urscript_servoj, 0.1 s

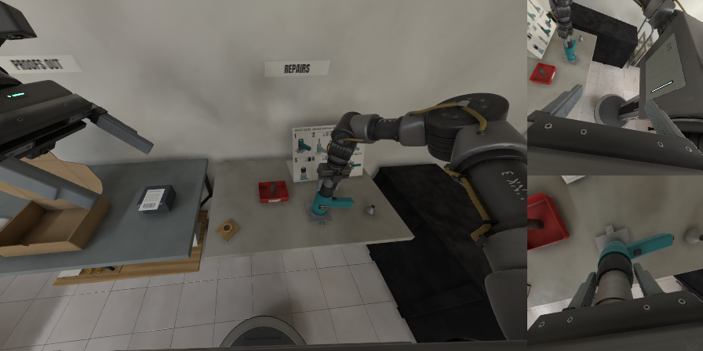R joints 99 24 -126 74 -61 16 -39, 615 -280 944, 0 0 -100, 3 -100 0, 64. L joints 101 60 -41 133 -66 53 -64, 313 189 1344, -10 -74 -67, -99 1 13, 110. Torso joints 804. Base. Camera 132 -2 1502, 71 -2 -71, -2 -100 0
servoj([1.7301, 0.4130, -2.2005, 1.2975, -1.0583, 0.2871, -0.6887]) # right
rq_move(107) # right
servoj([1.7637, 1.0395, -0.7105, 2.3225, -1.1489, 0.9215, -1.1173]) # left
rq_move(0) # left
set_torso([0.804])
set_base([0.000, 0.000, 0.0000])

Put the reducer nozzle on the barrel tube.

servoj([1.7295, 0.4120, -2.2018, 1.2974, -1.0568, 0.2863, -1.2373]) # right
servoj([1.7618, 1.0410, -0.7101, 2.3240, -1.1480, 0.9211, -1.1178]) # left
set_base([0.000, 0.000, 0.0001])
